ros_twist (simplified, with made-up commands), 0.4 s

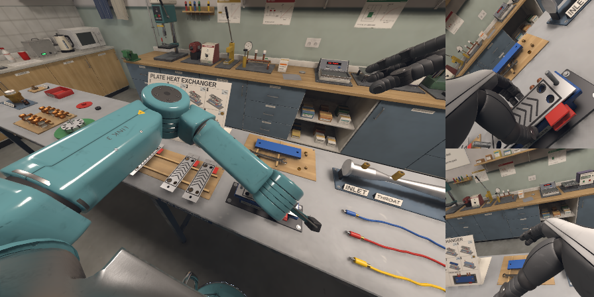R 455 -98 419, 14 78 -61, 97 -24 -9, 96, tips 15 -12 123, 21 106 124, 4 106 125. L 421 -20 56, 2 4 -100, -100 3 -2, 51, tips 15 -13 124, 21 -80 125, 4 -79 126. Base. Head 22 44. Camera 148 31 498, 67 27 -69, 38 -93 0

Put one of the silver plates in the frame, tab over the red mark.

right_twist: {linear: {x: 0.000, y: 0.000, z: 0.000}, angular: {x: 0.00, y: 0.00, z: 0.00}}
right_gripper: {position: 0.096}
right_thumb: {thumb_x: 0.000, thumb_y: 0.000, thumb_z: 0.000}
right_index: {index_x: 0.000, index_y: 0.000, index_z: 0.000}
right_middle: {middle_x: 0.000, middle_y: 0.000, middle_z: 0.000}
left_twist: {linear: {x: 0.000, y: -0.001, z: -0.003}, angular: {x: 0.00, y: 0.00, z: 0.00}}
left_gripper: {position: 0.036}
left_thumb: {thumb_x: 0.000, thumb_y: 0.000, thumb_z: 0.000}
left_index: {index_x: 0.000, index_y: 0.000, index_z: 0.000}
left_middle: {middle_x: 0.000, middle_y: 0.000, middle_z: 0.000}
cmd_vel: {linear: {x: 0.000, y: 0.000}, angular: {z: 0.000}}
head: {pan: 0.00, tilt: 0.00}
